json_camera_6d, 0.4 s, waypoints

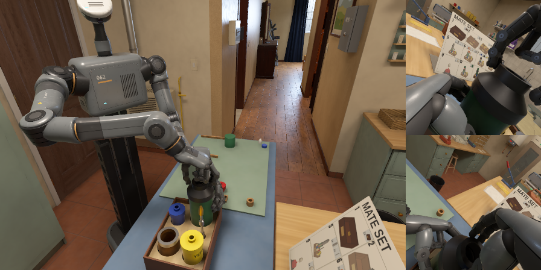R -11 145 696, 4 89 46, 100 0 -9, 55, tips 17 12 124, 27 83 125, 6 83 125, -13 40 67. L -1 230 747, -42 71 -57, -89 -18 42, 70, tips 16 -3 124, 27 -90 125, 6 -89 125, -14 -43 56. Base. Camera 663, -4 -89 -46
{"right": {"position": [-0.011, 0.145, 0.696], "rotation": [0.082, -0.457, 0.886, 0.996, 0.003, -0.090], "gripper": 0.055, "thumb": [0.017, 0.012, 0.124], "index": [0.027, 0.083, 0.125], "middle": [0.006, 0.083, 0.125], "ring": [-0.013, 0.040, 0.067]}, "left": {"position": [-0.001, 0.230, 0.747], "rotation": [-0.194, -0.684, -0.703, -0.888, -0.182, 0.423], "gripper": 0.070, "thumb": [0.016, -0.003, 0.124], "index": [0.027, -0.090, 0.125], "middle": [0.006, -0.089, 0.125], "ring": [-0.014, -0.043, 0.056]}, "base": [0.000, 0.000, 0.000]}

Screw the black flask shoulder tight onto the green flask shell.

{"right": {"position": [-0.009, 0.145, 0.696], "rotation": [0.037, -0.462, 0.886, 0.998, -0.021, -0.053], "gripper": 0.043, "thumb": [0.017, 0.015, 0.124], "index": [0.027, 0.075, 0.125], "middle": [0.006, 0.074, 0.125], "ring": [-0.013, 0.040, 0.066]}, "left": {"position": [-0.001, 0.231, 0.748], "rotation": [-0.193, -0.683, -0.705, -0.888, -0.184, 0.422], "gripper": 0.055, "thumb": [0.021, -0.052, 0.114], "index": [0.025, -0.064, 0.123], "middle": [0.006, -0.065, 0.120], "ring": [-0.013, -0.043, 0.056]}, "base": [0.000, 0.000, 0.000]}
